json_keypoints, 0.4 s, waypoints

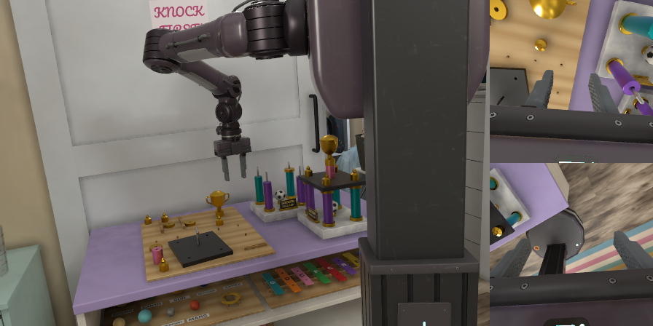R 407 -176 336, 0 0 -100, 0 -100 0, 110. L 460 387 165, 0 0 -100, 47 -88 0, 47. Base. Camera -740 181 459, 97 14 -21, 12 -99 -9
{"right": {"points": [406.9, -176.1, 455.6, 406.6, -111.1, 335.6, 406.6, -241.1, 335.6]}, "left": {"points": [460.1, 387.5, 285.0, 475.8, 358.1, 165.0, 444.4, 416.8, 165.0]}, "base": [0.0, 0.0, 0.000]}

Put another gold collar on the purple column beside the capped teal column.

{"right": {"points": [407.0, -175.9, 455.5, 406.7, -110.9, 335.6, 406.7, -240.9, 335.5]}, "left": {"points": [364.1, 492.2, 254.8, 390.8, 471.6, 134.9, 337.6, 511.7, 134.7]}, "base": [-0.1, 0.0, 0.000]}
